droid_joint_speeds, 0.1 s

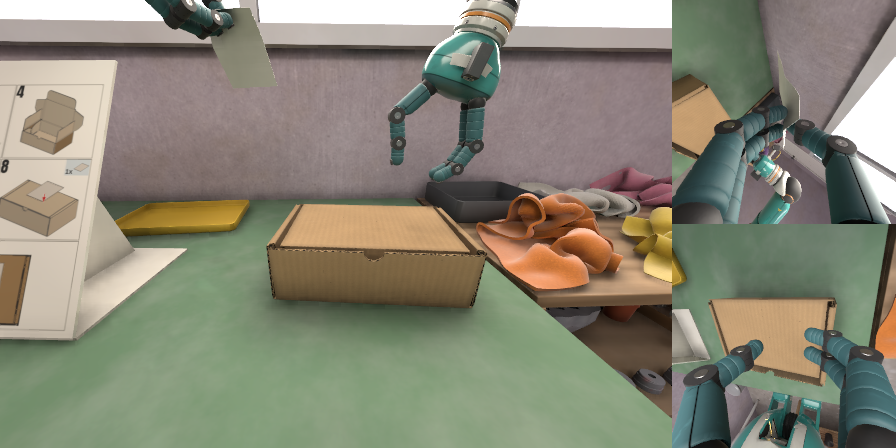R joints 96 55 -70 82 -73 79 -40, 552 -116 998, 0 33 -94, -6 -94 -33, 44, tips 0 -31 145, 12 30 147, -12 30 147. L joints 148 76 -132 107 -58 14 20, 594 151 1174, 66 -54 -53, 59 -8 81, 0, tips 0 8 145, 12 -4 145, -12 -5 146. Torso joints 463. Base. Head 0 22. Camera 200 0 1048, 93 0 -37, 0 -100 0

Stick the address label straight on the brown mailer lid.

[0.00, 0.00, 0.00, 0.00, 0.00, 0.00, 0.00, 0.65, 0.000, 0.000, 0.000, 0.000, 0.000, 0.000, 0.000, 0.000, 0.000, 0.16, -0.15, -0.25, 0.10, -0.11, -0.22, 0.24, 1.00, 0.000, 0.000, 0.000, 0.000, 0.000, 0.000, 0.000, 0.000, 0.000, 0.000, 0.000, 0.000, 0.00, 0.00, 0.00]
